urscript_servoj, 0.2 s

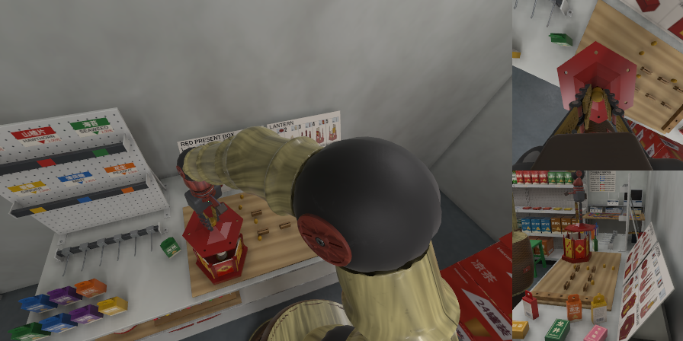R joints -36 -1 29 100 0 50 -5, 433 292 281, 1 0 -100, 66 -75 0, 24. Torso joints 256. Camera 53 186 945, 66 -7 -75, -11 -99 0
servoj([-0.6265, -0.0119, 0.5128, 1.7457, -0.0030, 0.8803, -0.0951])
rq_move(209)
set_torso([0.256])

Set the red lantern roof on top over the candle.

servoj([-0.6428, -0.0425, 0.5401, 1.8010, 0.0028, 0.8390, -0.0825])
rq_move(226)
